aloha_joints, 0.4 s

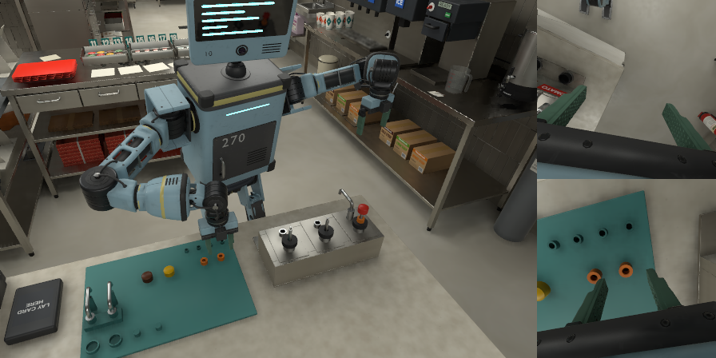R joints 88 58 -88 122 79 -86 76, 375 -257 61, 0 0 -100, 22 98 0, 57. L joints 133 75 -96 117 -71 108 -135, 342 383 296, 0 0 -100, 0 100 0, 110. Torso joints 502. Base. Camera 1089 -547 906, -67 44 -60, 54 84 2
[2.318, 1.316, -1.671, 2.049, -1.239, 1.886, -2.360, 1.00, 1.535, 1.013, -1.537, 2.124, 1.377, -1.495, 1.335, 0.52, 0.502, 0.000, 0.000, 0.000]

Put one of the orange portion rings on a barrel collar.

[2.318, 1.316, -1.671, 2.049, -1.239, 1.886, -2.361, 1.00, 1.493, 1.009, -1.555, 2.106, 1.331, -1.458, 1.328, 0.30, 0.502, 0.000, 0.000, 0.000]
